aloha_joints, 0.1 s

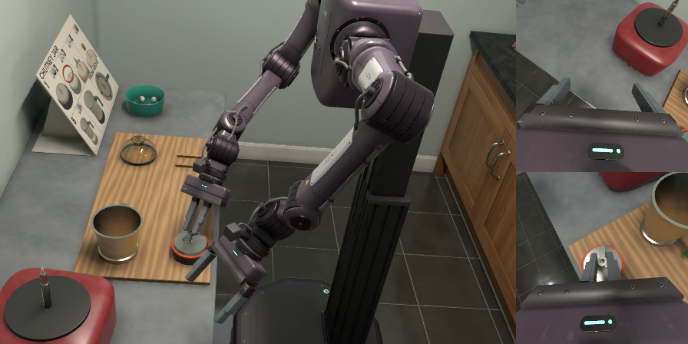R joints 22 8 -67 80 -19 -35 -152, 406 200 93, 31 62 -72, 90 -44 0, 16. L joints -1 108 -64 122 17 -39 -64, 358 516 202, 61 36 -71, 52 -86 0, 110. Torso joints 884. Base. Camera 364 1357 1148, -7 -80 -60, -99 1 10
[-0.024, 1.879, -1.120, 2.123, 0.294, -0.674, -1.114, 1.00, 0.381, 0.134, -1.173, 1.401, -0.323, -0.609, -2.648, 0.14, 0.884, 0.000, 0.000, 0.000]

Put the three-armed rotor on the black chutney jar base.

[-0.024, 1.879, -1.120, 2.123, 0.293, -0.674, -1.114, 1.00, 0.408, 0.139, -1.214, 1.385, -0.311, -0.589, -2.613, 0.09, 0.884, 0.000, 0.000, 0.000]
